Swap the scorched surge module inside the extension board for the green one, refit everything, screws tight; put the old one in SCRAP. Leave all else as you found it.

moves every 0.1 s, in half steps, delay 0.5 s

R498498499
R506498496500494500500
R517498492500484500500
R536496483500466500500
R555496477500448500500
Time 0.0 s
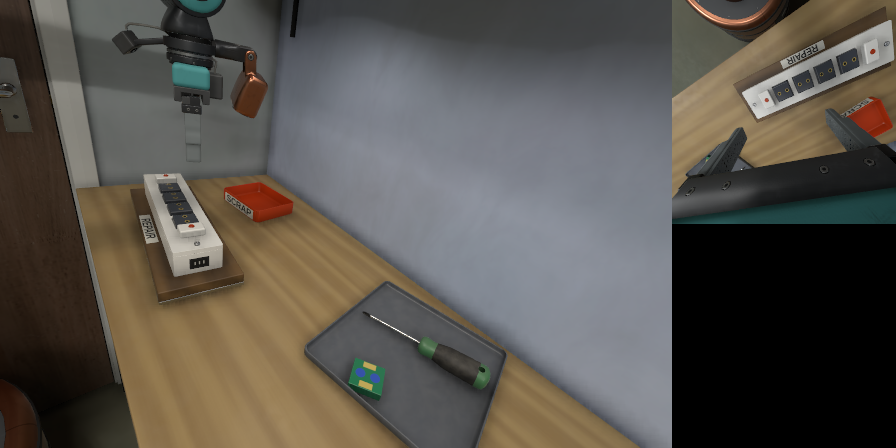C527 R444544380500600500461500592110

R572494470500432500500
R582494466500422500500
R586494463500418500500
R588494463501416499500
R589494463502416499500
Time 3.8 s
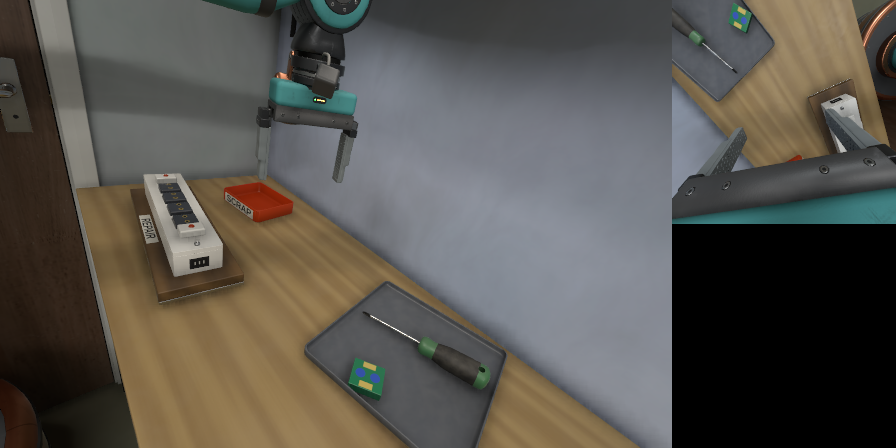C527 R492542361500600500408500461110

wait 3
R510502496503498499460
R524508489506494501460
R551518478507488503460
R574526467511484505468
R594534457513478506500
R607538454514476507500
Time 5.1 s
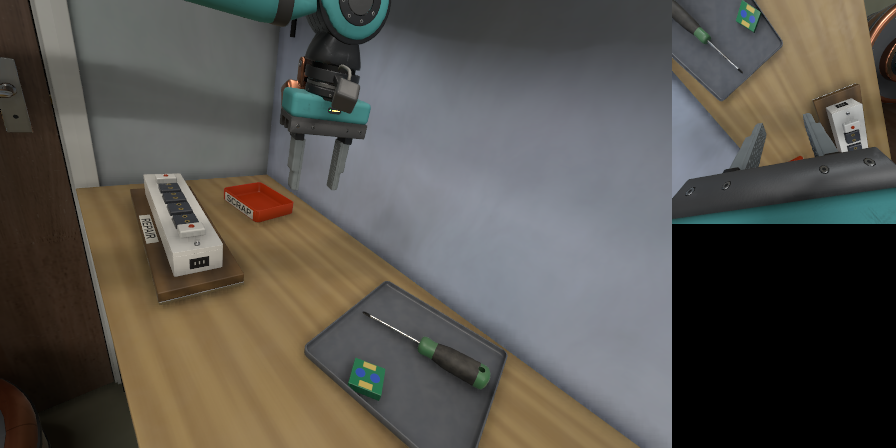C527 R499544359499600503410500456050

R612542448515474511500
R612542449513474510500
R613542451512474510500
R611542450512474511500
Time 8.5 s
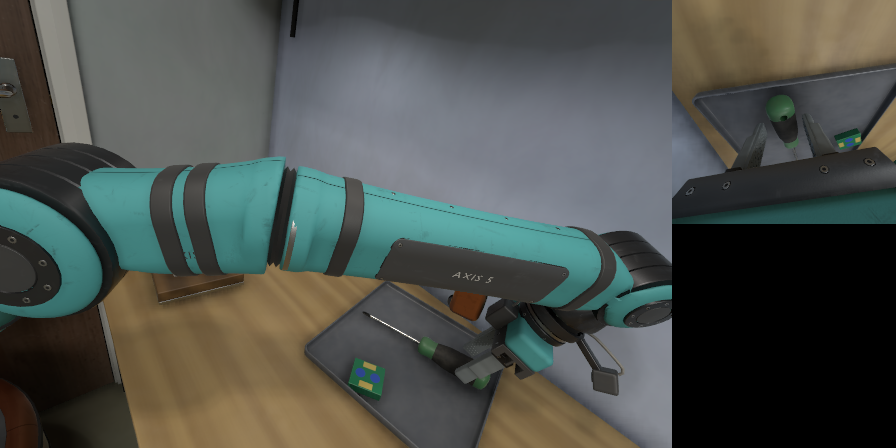C527 R566593329469593521445500417050

hold
R497496499499500498497
hold
R497496502500500500497
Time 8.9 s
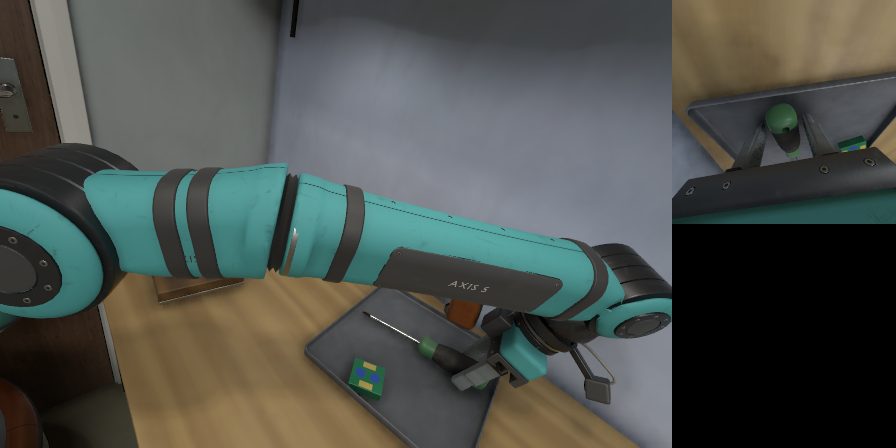C527 R566596329469593521445500417050

R497498502
R497498502500500500497
hold
R497496499500500500497
R498496501500500500500
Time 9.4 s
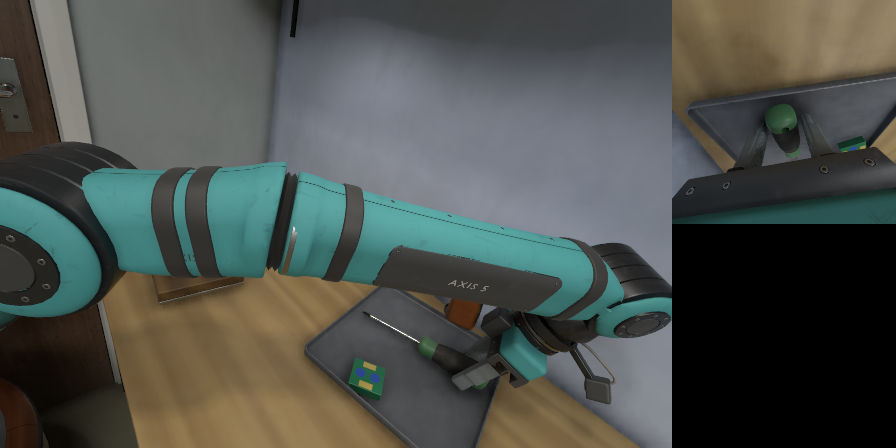C527 R566596329469593521445500417044

R498498501500500500497
hold
R498496501500500500497
hold
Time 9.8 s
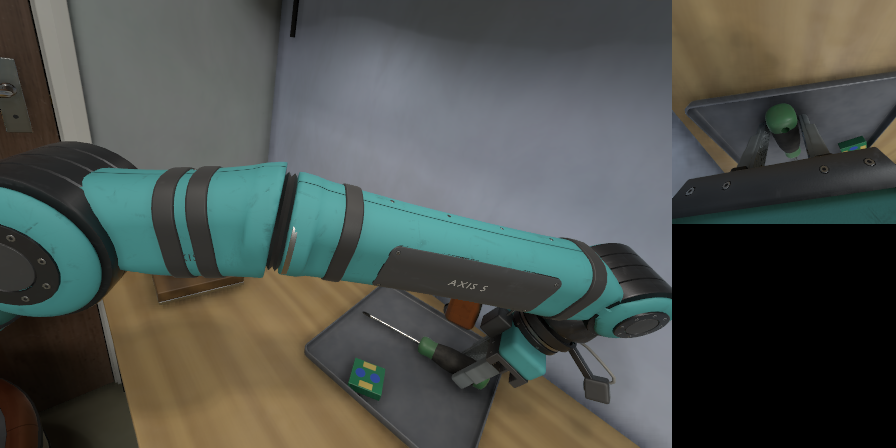C527 R566596329469593521445500417041

hold
R497496499500500500496
R497496499499500498508
hold
hold
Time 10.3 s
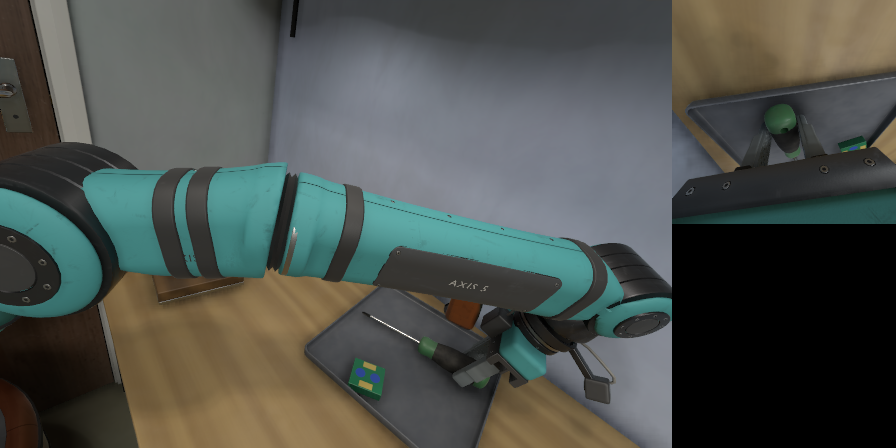C527 R566596329469593521445500417035

hold
hold
hold
R497480502
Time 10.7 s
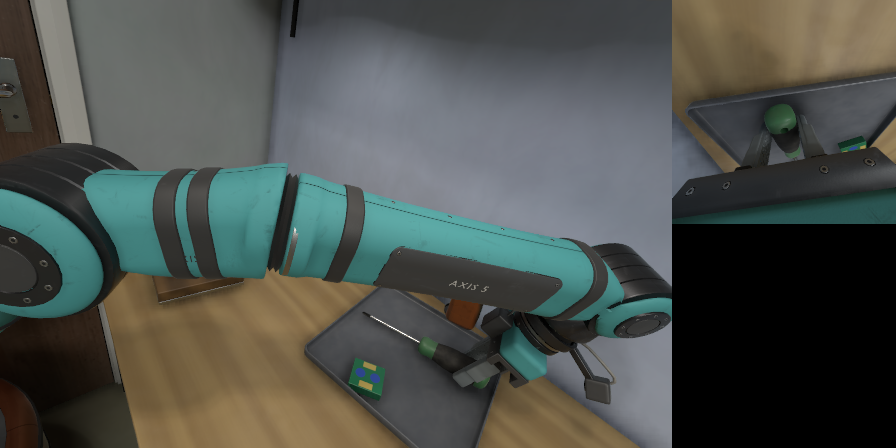C527 R566596329469593521445500417035

R496460501
R490426499
R479402497499502498500
R450398493497506495500
R417408488493510490500
R388432482491514487500
R373452476490516485500
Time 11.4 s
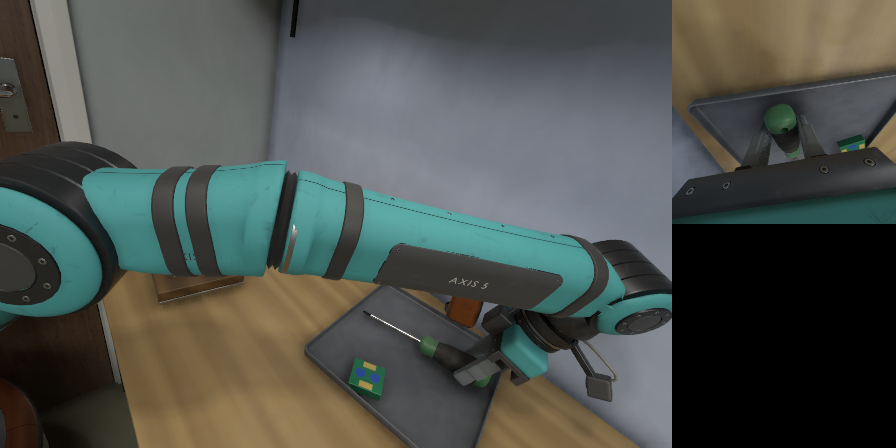C527 R566594329469593520445500417035

R368470475489516485500
R364476474488516484500
R361476474487518484500
R359476475486518486500
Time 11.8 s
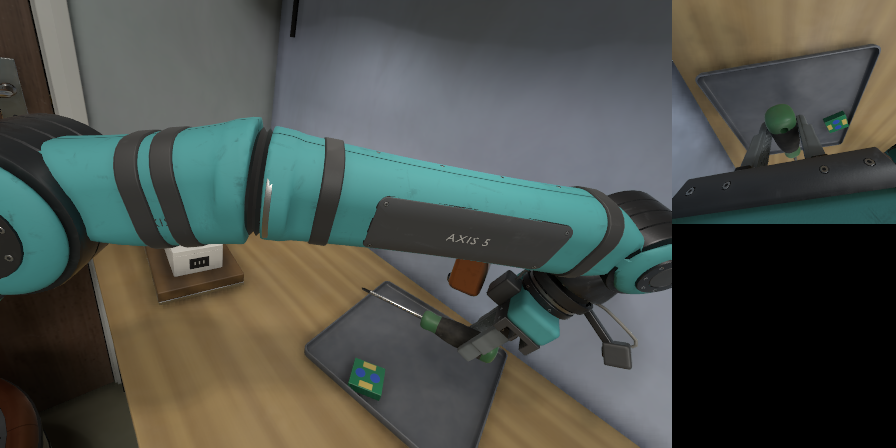C527 R560580328471594520443500418035

R358474473485518486500
R361476475485516487500
R359474474486516486500
R358474474484518488500
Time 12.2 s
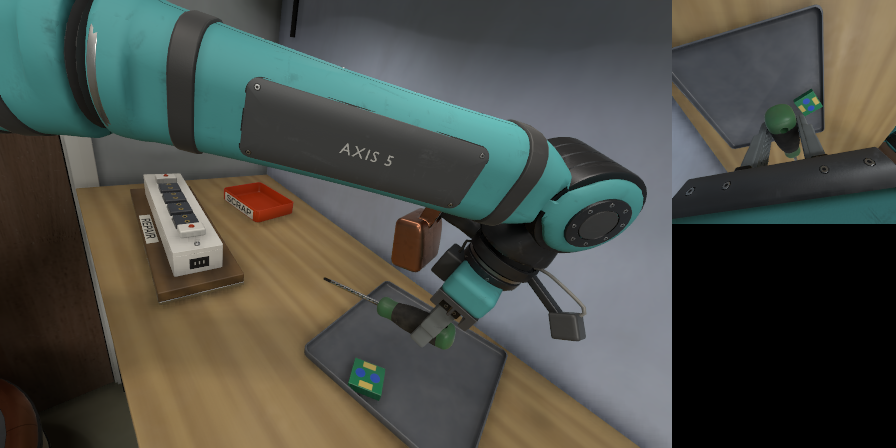C527 R539574324481597516435500424035

R357476475485518489500
R360478478485518490500
R367486491488514490500
R376496509489512491500
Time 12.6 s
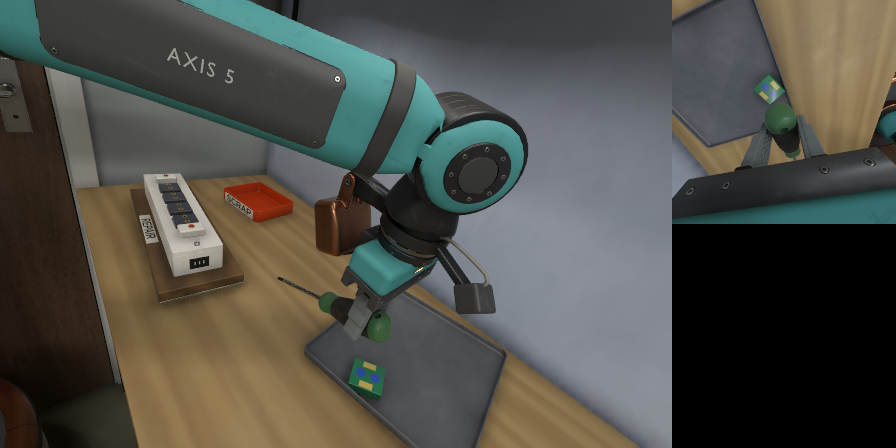C527 R517570320491599510428500431035

R404506525492508494500
R432512532
R464510526
hold
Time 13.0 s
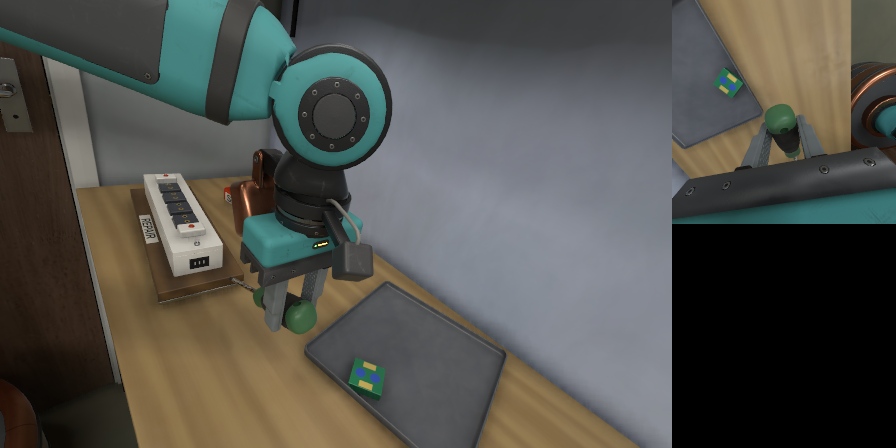C527 R494567315499600502421500438035

hold
hold
hold
hold
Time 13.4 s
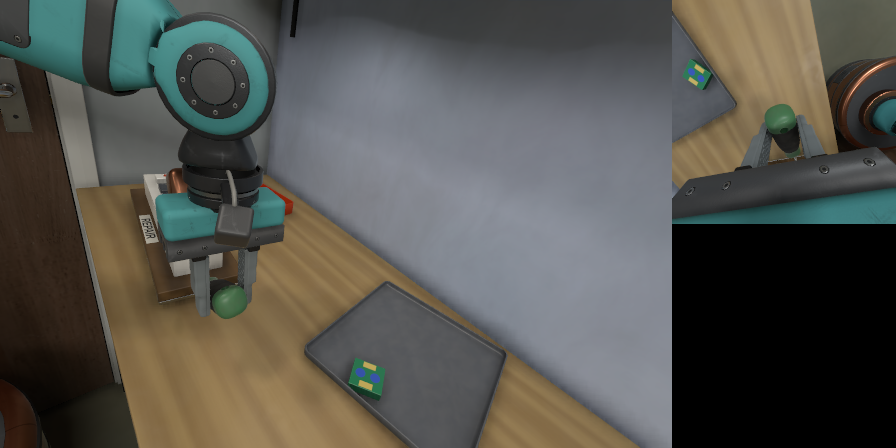C527 R477567318503600496418500443035

hold
hold
R498498499
hold
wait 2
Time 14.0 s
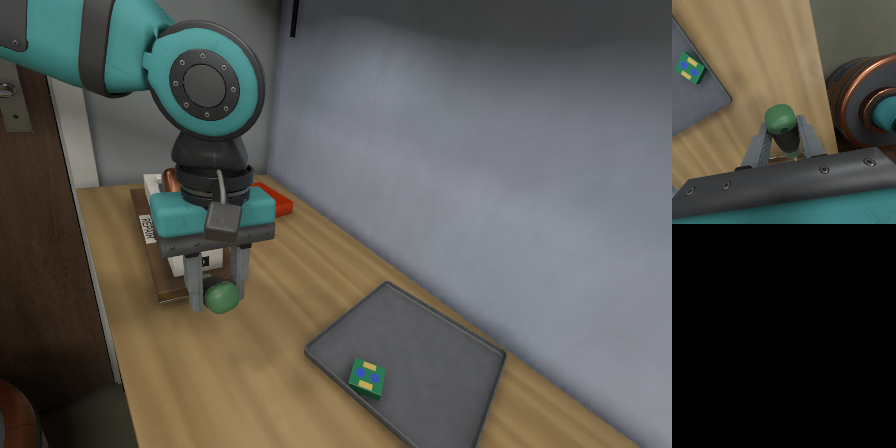C527 R475568319503600496418500443035

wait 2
R490494510
R482490522500502500500
R474474533
R471456538502500501500
R469440542503500502500
R467434545505500503508
R463436550505500503500
R462440552505500503500
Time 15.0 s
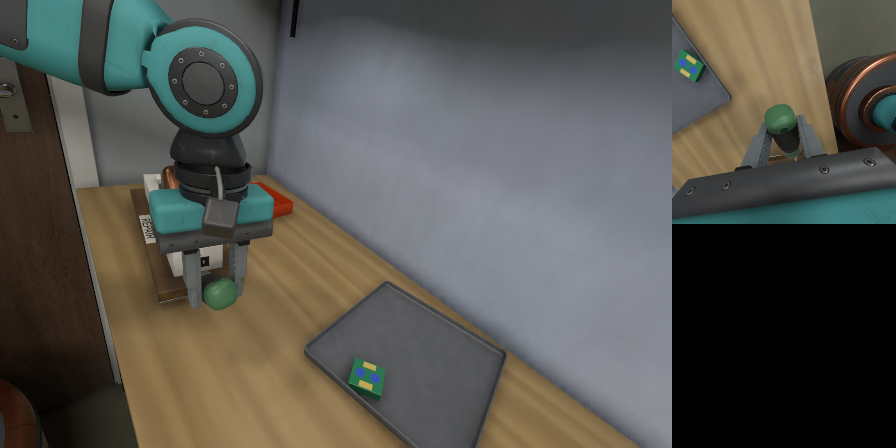C527 R474568321503600496418500443035

R460444555
R457450558503500502500
R456454560503500502500
R454460563503500502500
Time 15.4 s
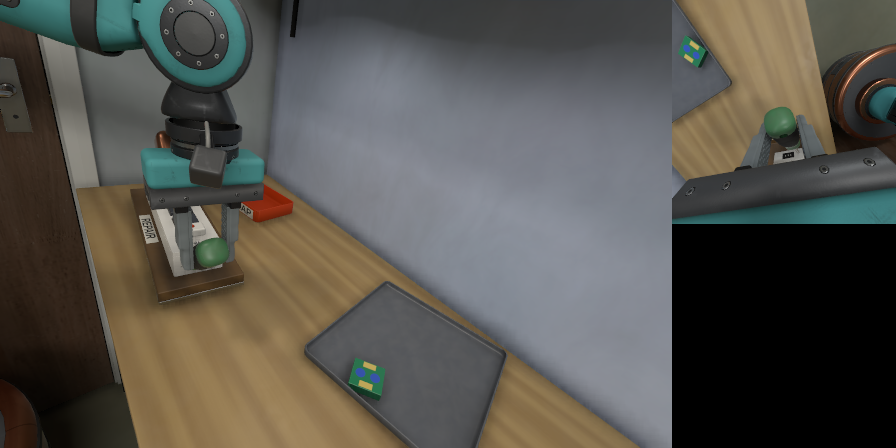C527 R469559328502600497418500443035

R455468561
R457474558
R461480553
R465484547
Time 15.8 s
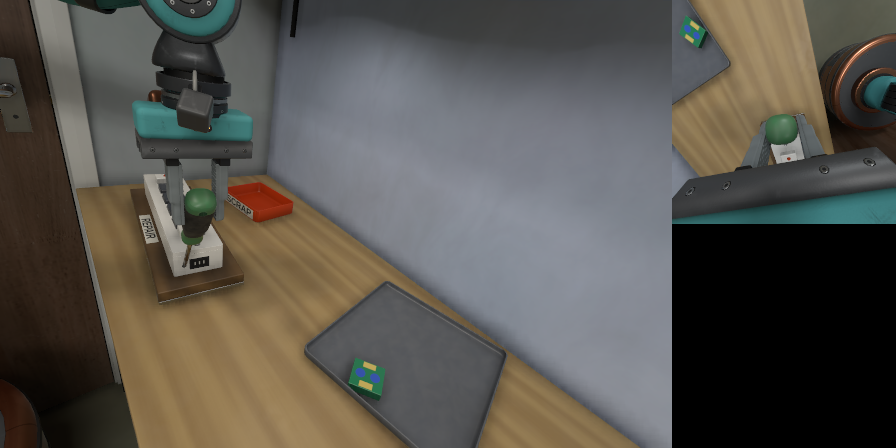C527 R464551336501600498418500443035

R471490538502500501508
R477494530
R480496525
R482496522
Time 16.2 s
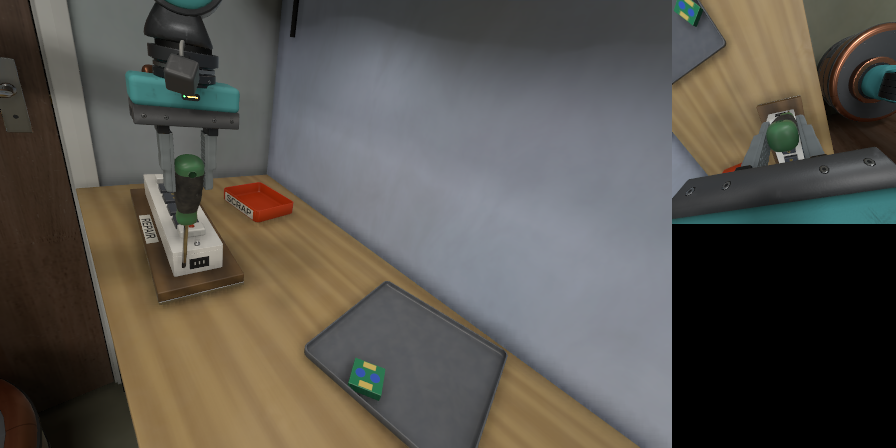C527 R456546347500600499418500443034

R487496515
hold
R496498502504500501500
hold
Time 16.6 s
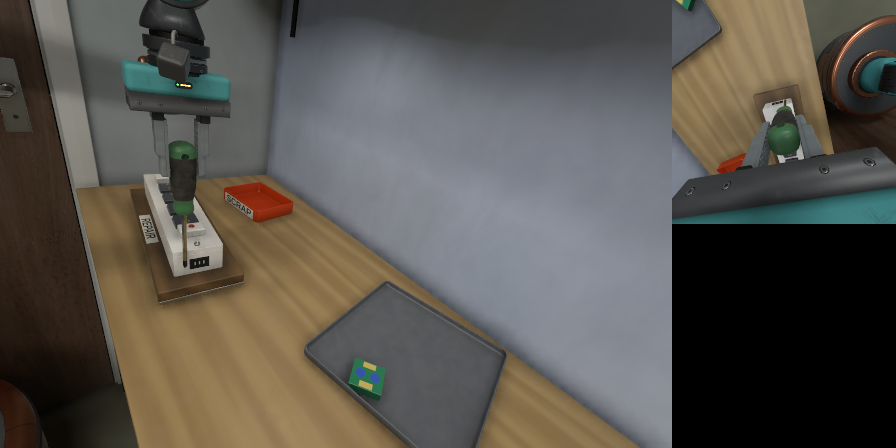C527 R452544353500600499418500443034

hold
hold
R497498501502500501490
hold
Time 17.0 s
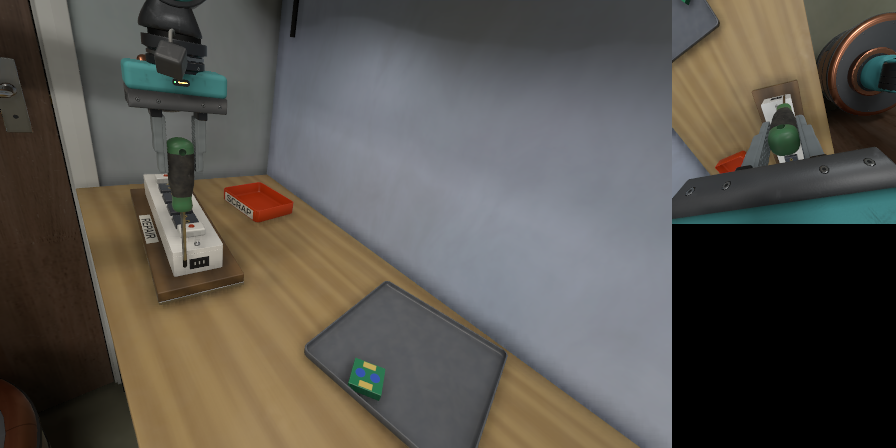C527 R450544355500600499418500443034

hold
hold
hold
R499488497
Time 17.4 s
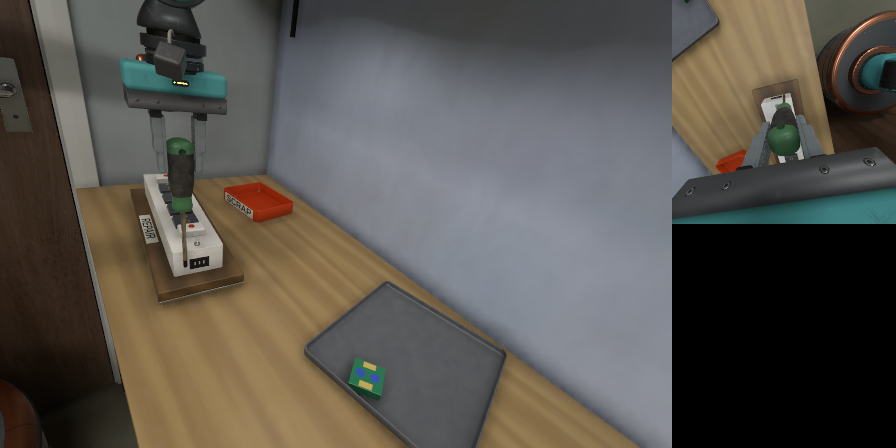C527 R450544356500600500418500443034

R501480496
R501462496
R499450497
R498436499
R499430502498504499500
R502440511500530500500
R506454523500562500500
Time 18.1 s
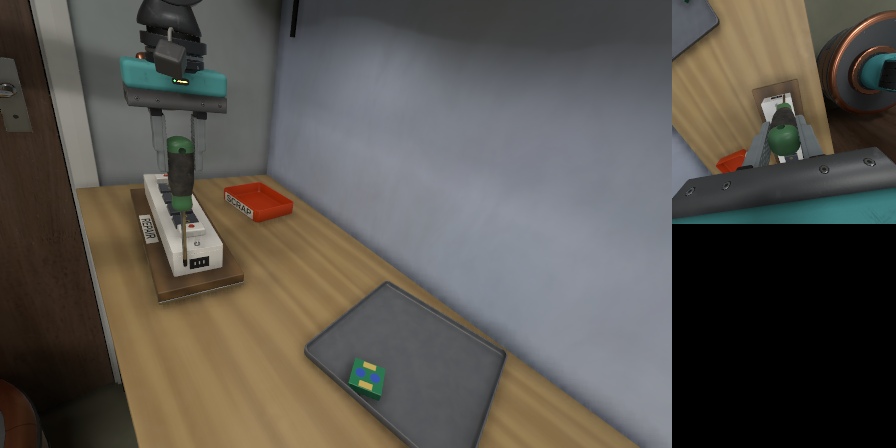C527 R450543355500600501418500443033

R508468536500596500500
R507474539500616500500
R504480531500626500500
R503486521500632500500
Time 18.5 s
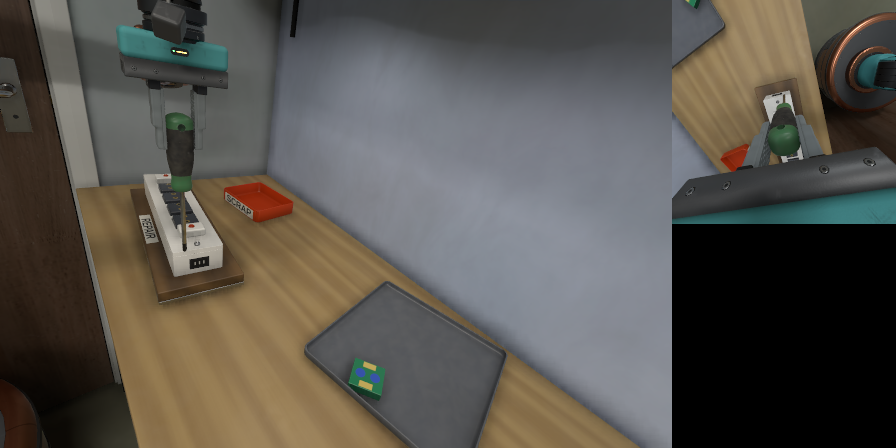C527 R450534355500600501418500443033

R500492508500632500500
R498494502500634500500
R497498499500632500500
R497498499500632500500
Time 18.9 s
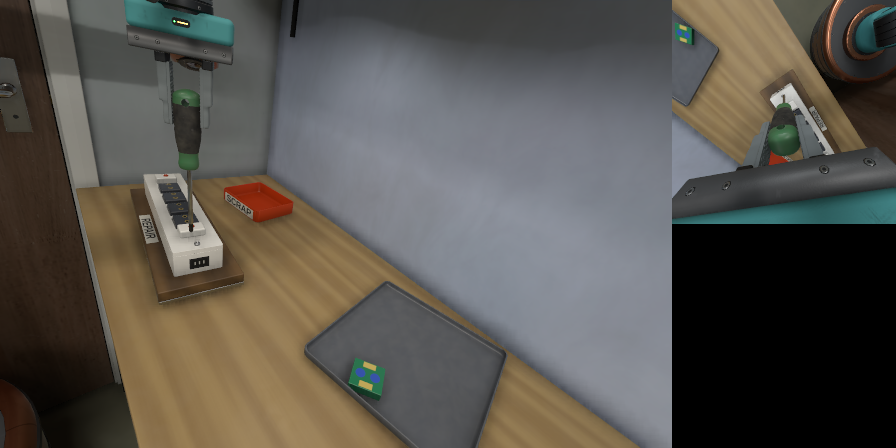C527 R451528360500600500401500484033

R499498499499632499500
R498498499498634499500
R498496499498634499500
R498496500500632498500
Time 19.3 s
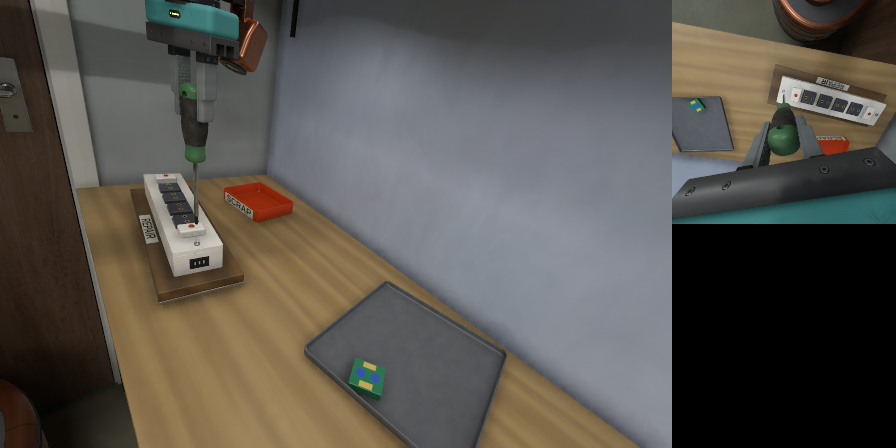C527 R452527363500600500416500555033

R498496500500632500500
R498498498500632500500
R497498499500634500500
R499498498500634500500
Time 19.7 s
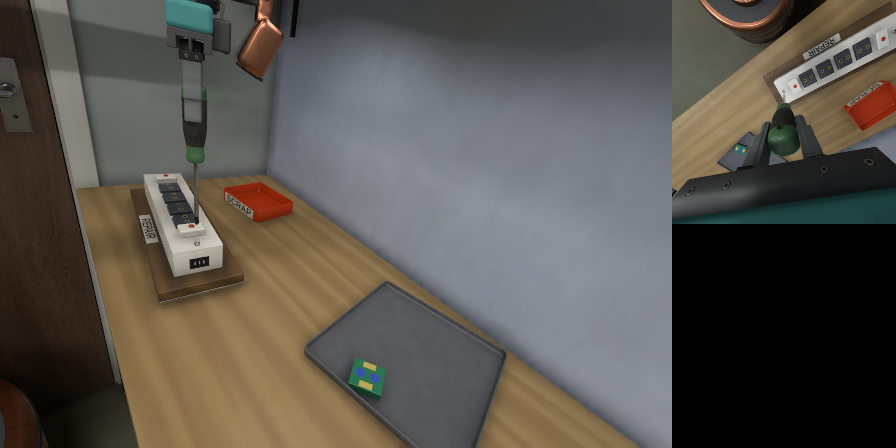C527 R452527363500600500476500597033

R497498500500634500500
R498498499500632500500
R498498499500630500500
R498496499500626500500
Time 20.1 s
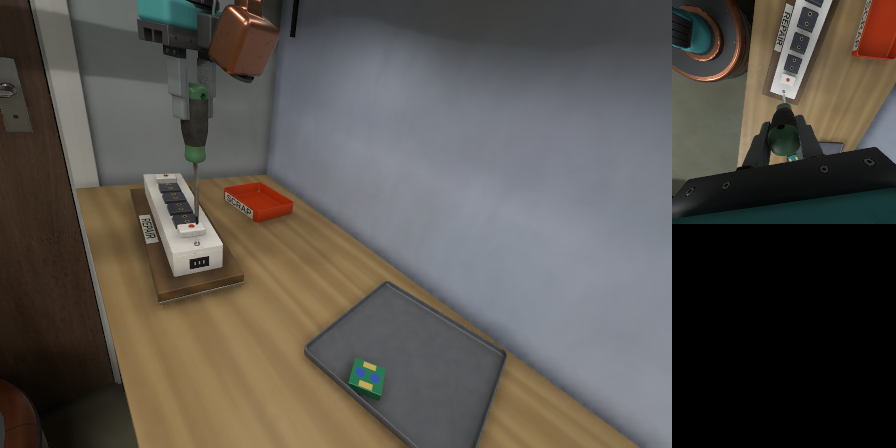C527 R452526363500600500549500587033

R498496500500606500500
R498496500500582500500
R498498498500550500500
R499498498
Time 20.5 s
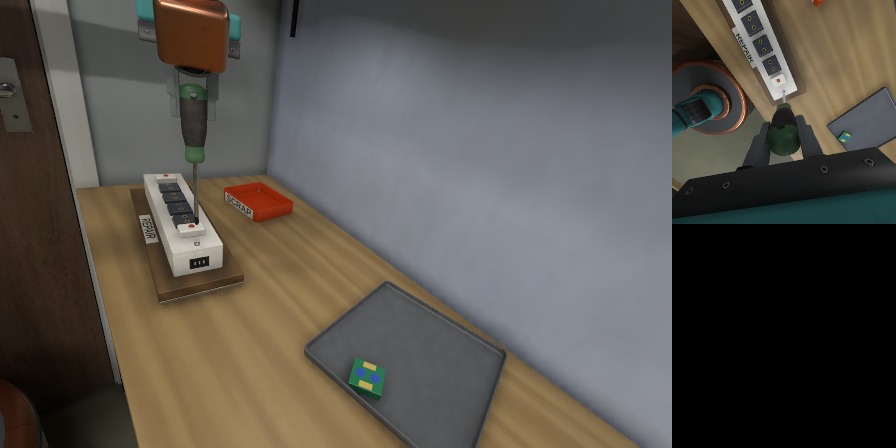C527 R452527363500600500595500530033

hold
hold
hold
hold
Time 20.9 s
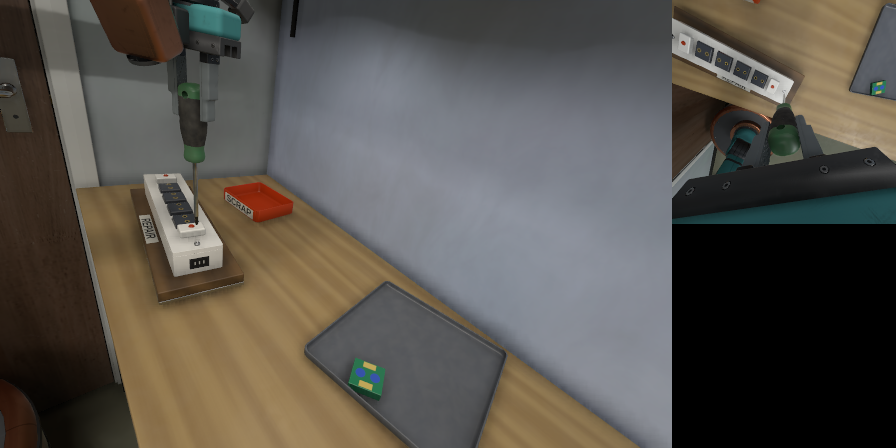C527 R452527363500600500595500468033

hold
hold
hold
R496516500
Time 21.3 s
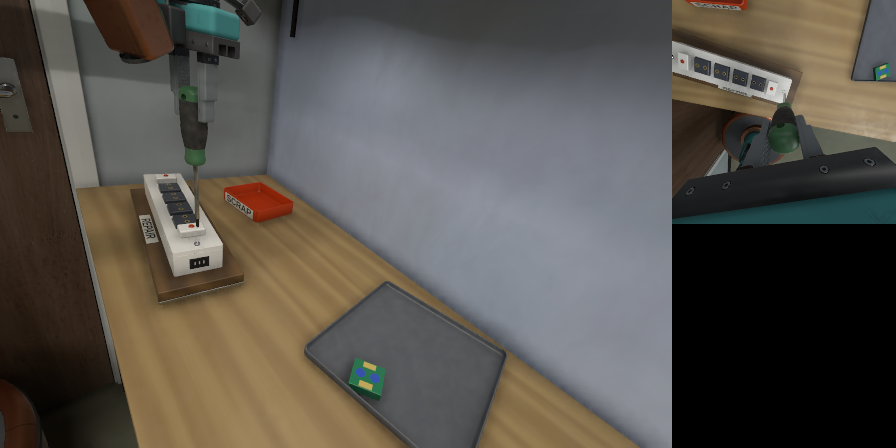C527 R452527363500600500591500458033

R493532499
R493542499
R495536498
R497528499
R499522498500494500500
R499516498500456500500
R499508498500410500500
R499508498500372500500
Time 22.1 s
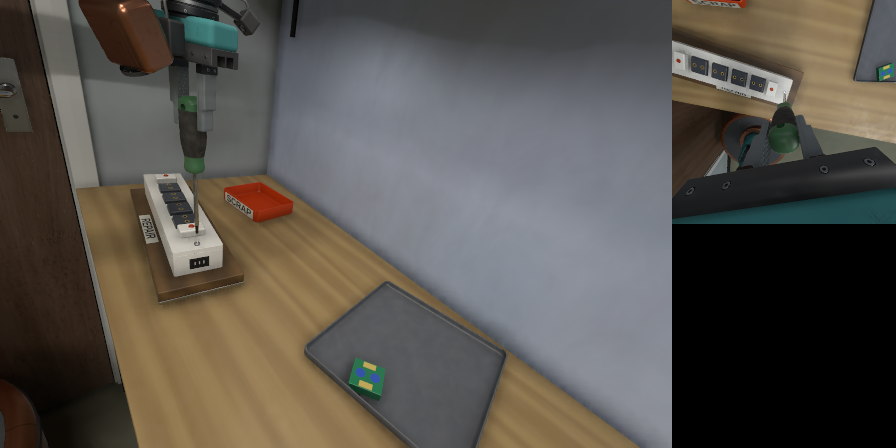C527 R452531363500600500591500458033

R500506498498356500500
R500506498500352500500
R500508498500352500500
R501508498500352500500
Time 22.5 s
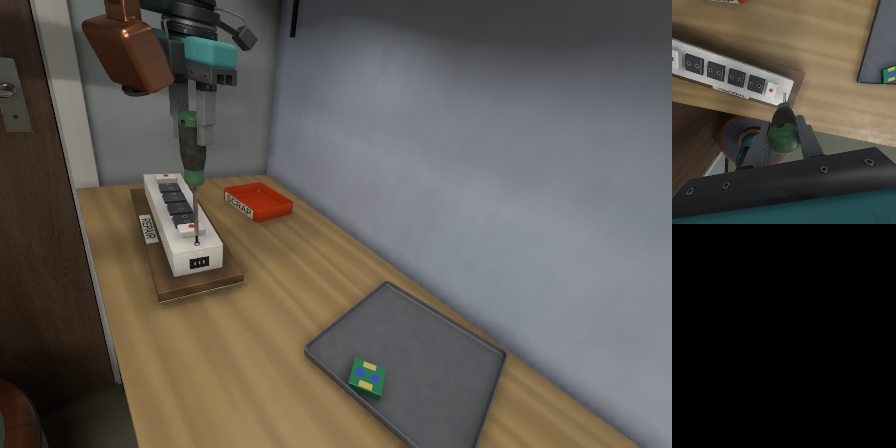C527 R452535363500600500593500463033

R501504498500352500500
R501504499500352500500
R502504499500352500500
R500504500500352500500
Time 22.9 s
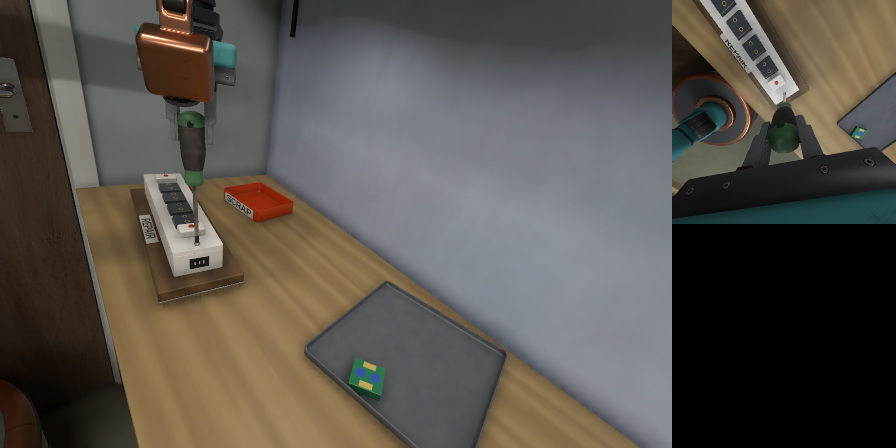C527 R452535362500600500594500535033

R500504500500352500500
R500504500500350500500
R500504500502350500500
R500504500502350501500
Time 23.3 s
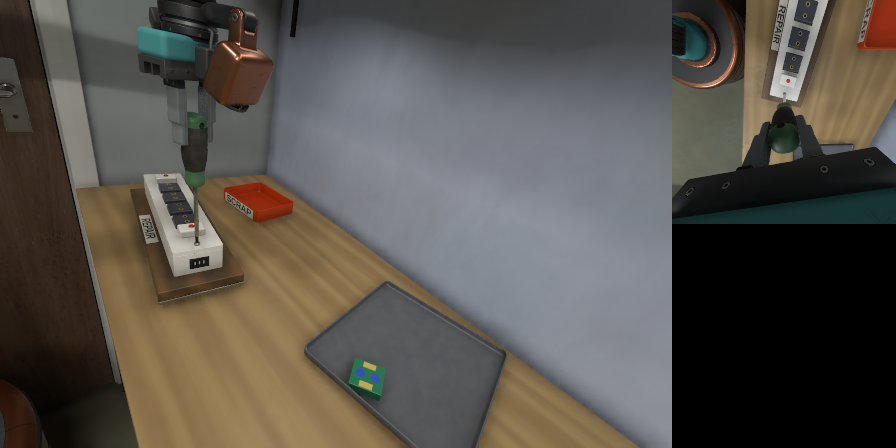C527 R452535362500600500547500588033

R499504502500352500500
R498504501500352500500
R499504503500352500500
R498504501501352502500
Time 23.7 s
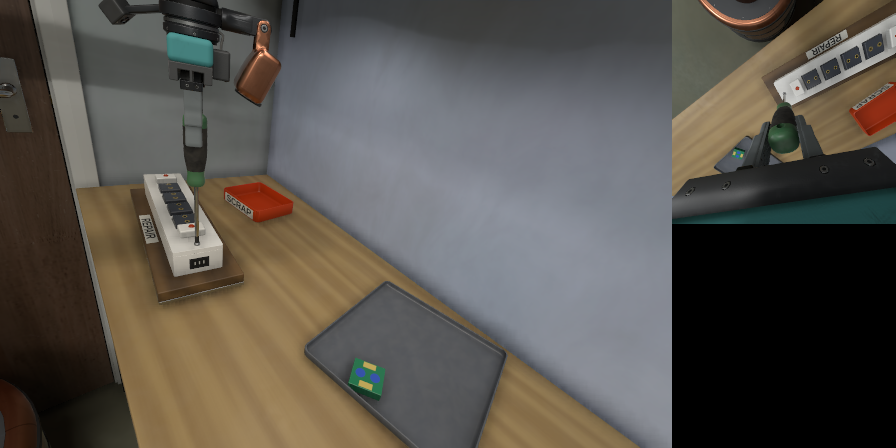C527 R452535362500600499466501594033

R498504502500352502500
R498504502500352500500
R496504501500352500500
R496504500502352501500
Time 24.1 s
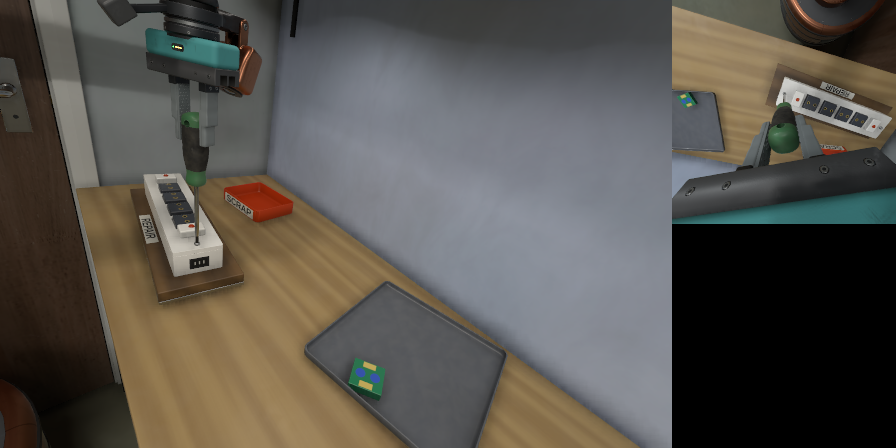C527 R452535363500600499404501528033

R497504500501358501500
R497504500501398502500
R498504501501442502500
hold
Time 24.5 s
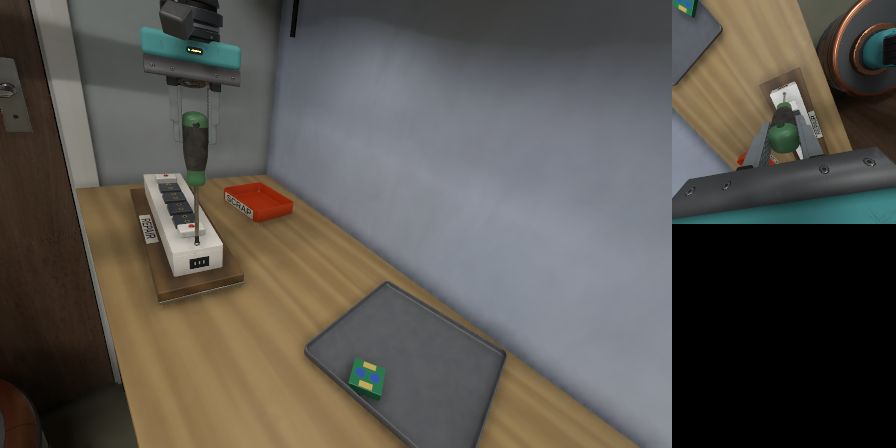C527 R452535363500600499414500449033

hold
hold
R498504500500500500500
hold
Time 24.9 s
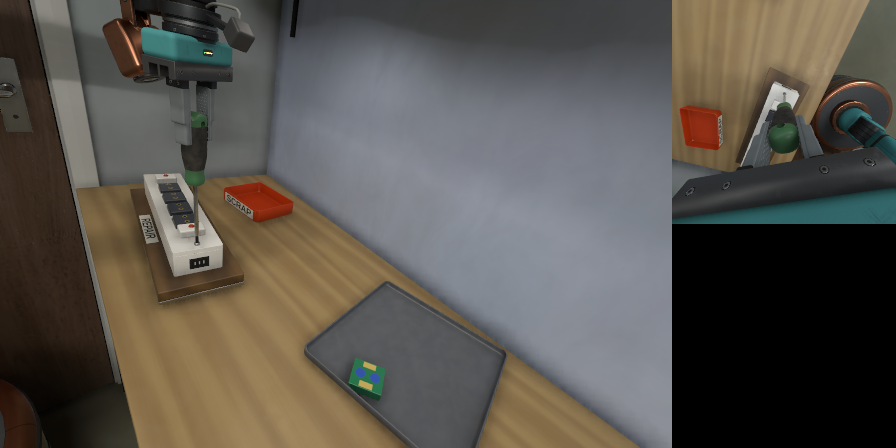C527 R452535363500600500475500403033

hold
hold
R498496498
R498490498500508502500
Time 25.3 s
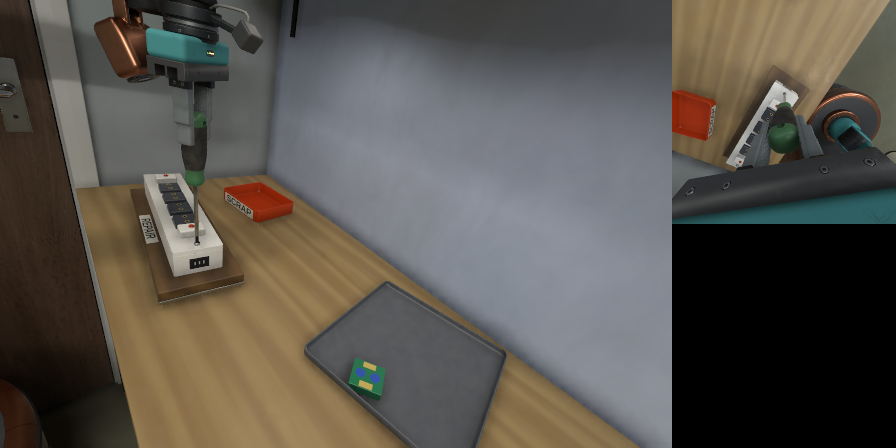C527 R452535363500600500484500401033

R500486498500546500500
R500486498502590500500
R500490498502628500500
R499496498502642499500
R499496498500646500500
R499498499500646500500
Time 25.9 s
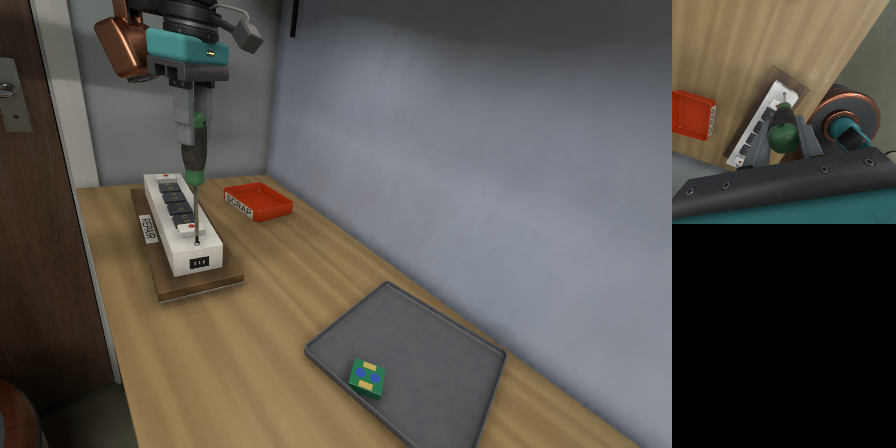C527 R452535363500600500484500401033

R500498497500646500500
R499498497501646498500
R499496496502646498500
R496496496502648498500
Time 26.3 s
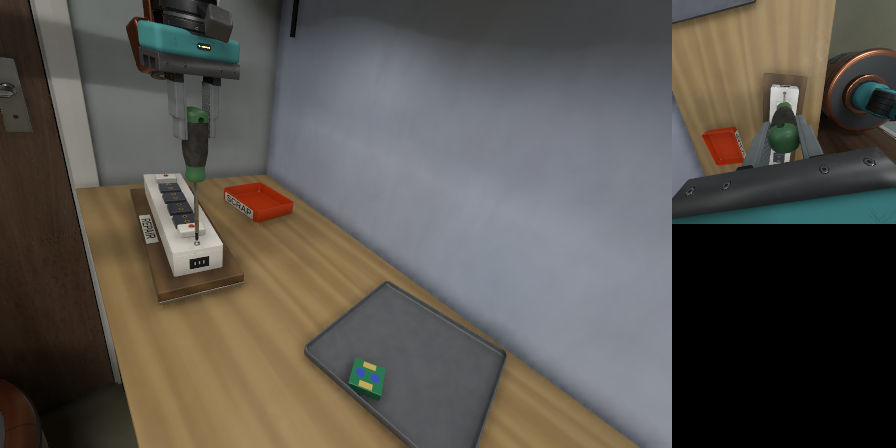C527 R452533363500600500432500427033

R497496497502648500500
R497498497500648500500
R496498498500646500500
R496498499500646500500
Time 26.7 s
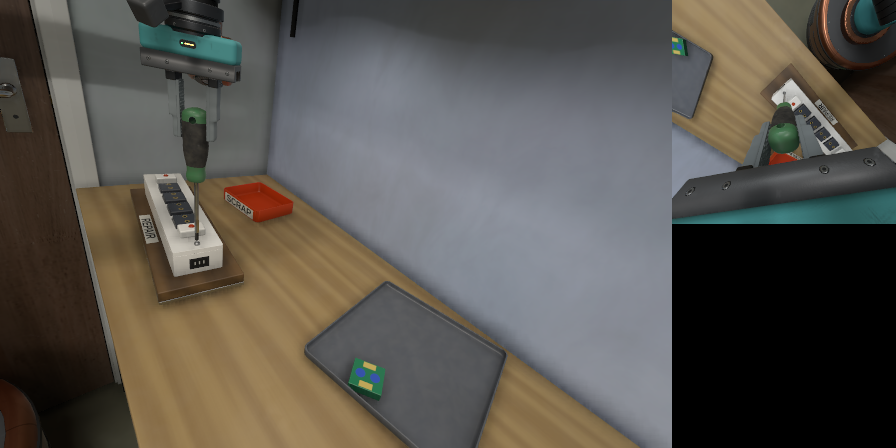C527 R453534363500600500400500501033

R497498498500646500500
R496498499500648500500
R496498500500648500500
R496496500500648500500
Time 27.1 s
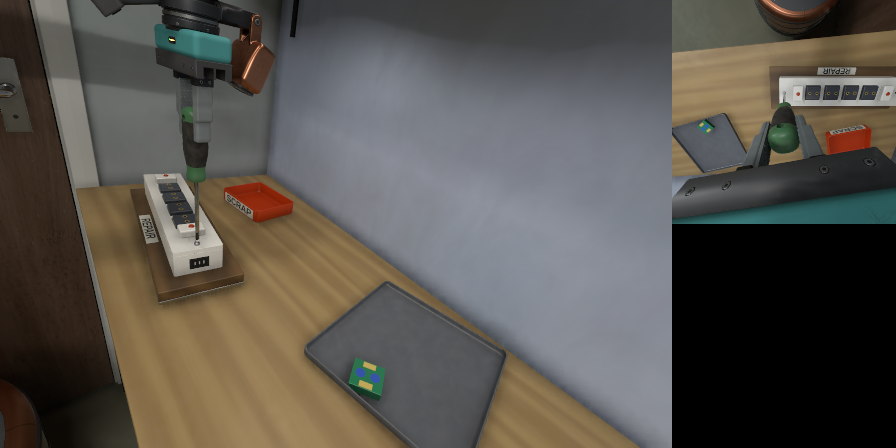C527 R452533362500600500426500567033

R496496499500648500500
R497496499500648500500
R497498500500648500500
R497498500500646500500
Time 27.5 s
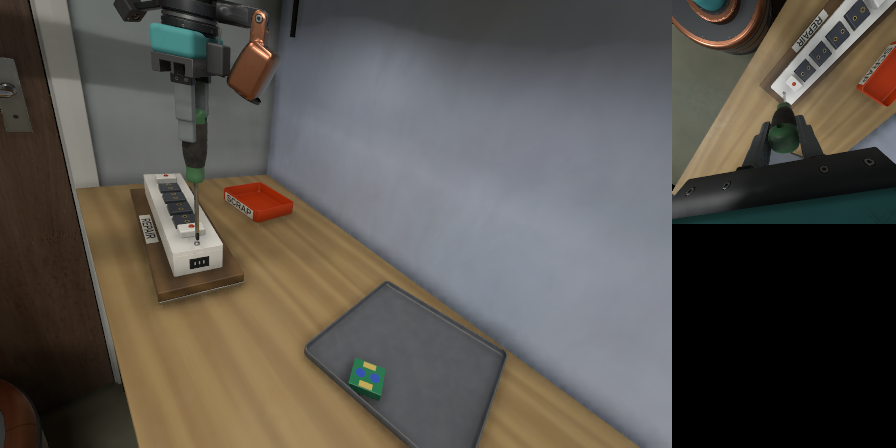C527 R452534362500600500510500600033

R497498501500646500500
R498498502500640500500
R498504502500602500500
R498512500500548502500
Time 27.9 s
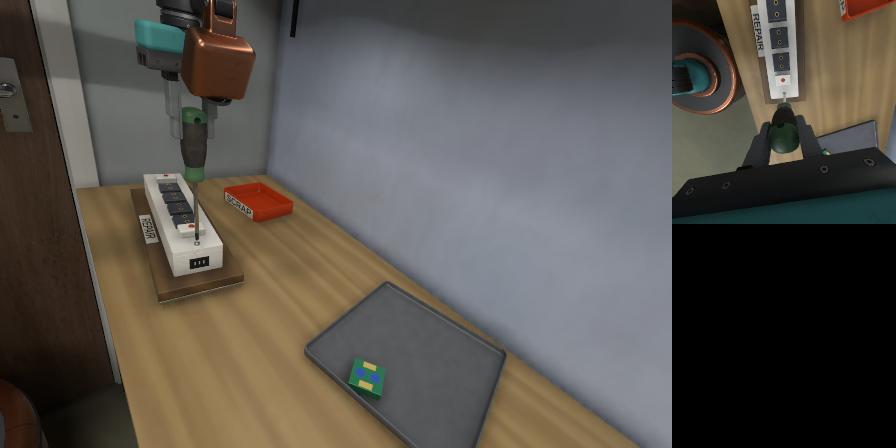C527 R452533362500600500580500560033

R499514498501474502500
R498510496501414502500
R499504496500374500500
R498504499500356500500
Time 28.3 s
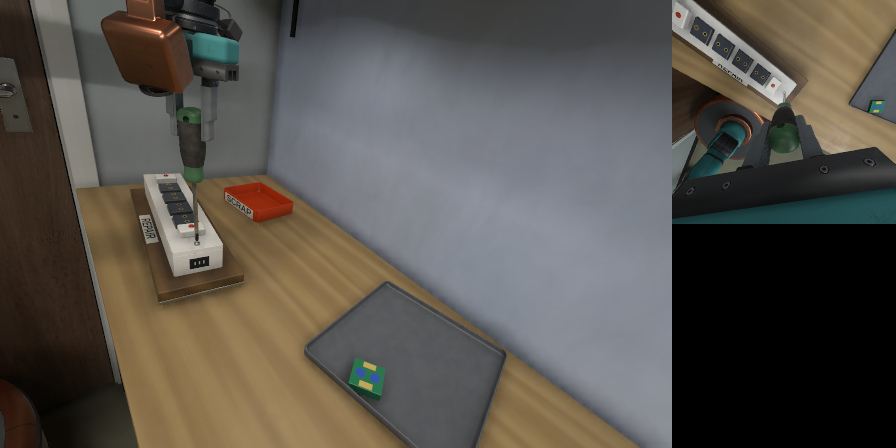C527 R452534362500600500598500482033

R500504498500352500500
R500504498500350500500
R501504498500350500500
R499504497500350500500
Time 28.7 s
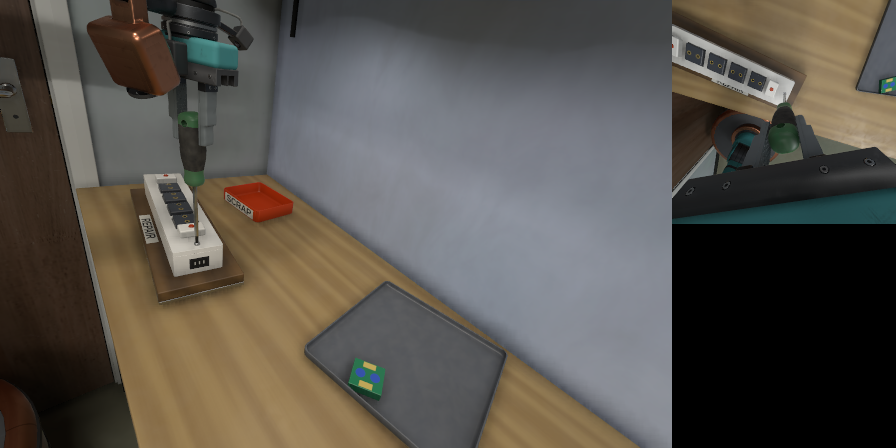C527 R452535362500600500597500476033

R499504499500350500500
R500504500500350500500
R500504500500350500500
R500504500500350500500
